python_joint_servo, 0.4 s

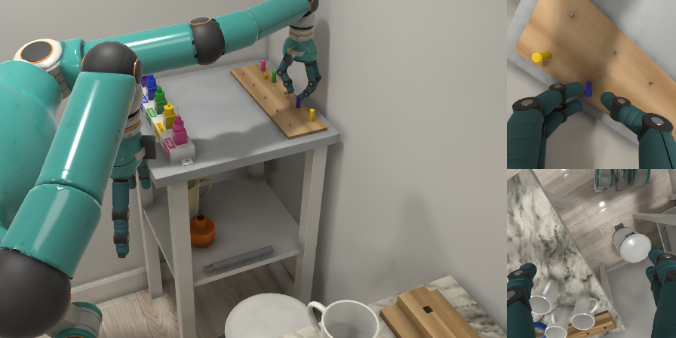R joints 134 81 -58 126 130 -106 -6, 331 -184 241, 0 0 -100, 0 100 0, 126, tips 0 -75 146, 12 74 147, -12 74 147. L joints 124 34 112 43 -101 -91 -79, 626 502 60, 1 -1 -100, -86 50 -1, 20, tips 0 20 146, 12 -18 147, -12 -18 146. Torso joints 362. Base. Camera 504 -875 847, 1 80 -60, 100 0 2
right.servo_j([2.343, 1.417, -1.005, 2.206, 2.275, -1.847, -0.097])
right.gripper.move(0.126)
right.move_thumb(0.000, -0.075, 0.146)
right.move_index(0.012, 0.074, 0.147)
right.move_middle(-0.012, 0.074, 0.147)
left.servo_j([2.159, 0.589, 1.948, 0.745, -1.759, -1.580, -1.379])
left.gripper.move(0.020)
left.move_thumb(0.000, 0.020, 0.146)
left.move_index(0.012, -0.018, 0.147)
left.move_middle(-0.012, -0.018, 0.146)
torso.move(0.362)
base.move(0.000, 0.000, 0.000)

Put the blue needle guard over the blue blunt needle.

left.servo_j([2.126, 0.572, 1.973, 0.766, -1.745, -1.540, -1.388])
left.gripper.move(0.021)
left.move_thumb(0.000, 0.019, 0.145)
left.move_middle(-0.012, -0.018, 0.147)
